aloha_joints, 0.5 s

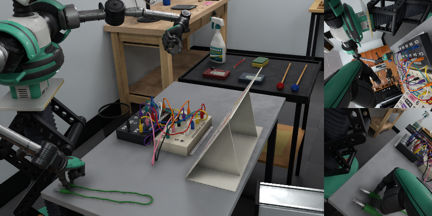R joints 51 105 -101 119 132 -34 -101, 192 -351 815, -6 2 -100, 30 96 0, 2, tips 15 33 125, 17 57 125, 6 44 69, -10 40 61, -21 40 56. L joints 95 30 -120 30 0 110 -6, 562 202 1075, 26 -86 -43, 95 30 -1, 8, tips 15 -30 124, 15 -63 125, 6 -43 74, -10 -40 66, -22 -39 59. Torso joints 314. Base. Camera 580 -1249 1550, -6 89 -46, 100 3 -7
[1.661, 0.526, -2.103, 0.516, 0.005, 1.919, -0.097, 0.09, 0.015, -0.030, 0.124, 0.015, -0.063, 0.125, 0.006, -0.043, 0.074, -0.010, -0.040, 0.066, -0.022, -0.039, 0.059, 0.894, 1.839, -1.759, 2.084, 2.312, -0.587, -1.768, 0.02, 0.015, 0.033, 0.125, 0.017, 0.057, 0.125, 0.006, 0.044, 0.069, -0.010, 0.040, 0.061, -0.021, 0.040, 0.056, 0.314, 0.000, 0.000, 0.000]

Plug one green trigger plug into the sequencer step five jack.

[1.660, 0.523, -2.102, 0.510, 0.006, 1.921, -0.096, 0.09, 0.015, -0.029, 0.125, 0.015, -0.063, 0.126, 0.006, -0.043, 0.074, -0.010, -0.040, 0.065, -0.021, -0.040, 0.059, 0.886, 1.745, -1.702, 1.970, 2.319, -0.763, -1.637, 0.00, 0.017, 0.051, 0.120, 0.019, 0.043, 0.120, 0.006, 0.044, 0.064, -0.010, 0.041, 0.058, -0.021, 0.041, 0.053, 0.314, 0.000, 0.000, 0.000]
